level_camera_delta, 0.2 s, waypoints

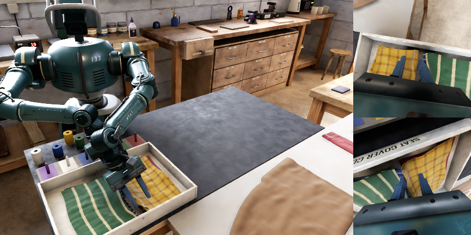R -193 600 692, 41 90 -13, 78 -27 57, 34. L -95 599 554, 46 86 -22, -78 27 -57, 34. Base. Camera 651, 1 50 87, 100 -2 0

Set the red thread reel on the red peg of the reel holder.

R490495495500499500500 L490495495499501500500 B500500500
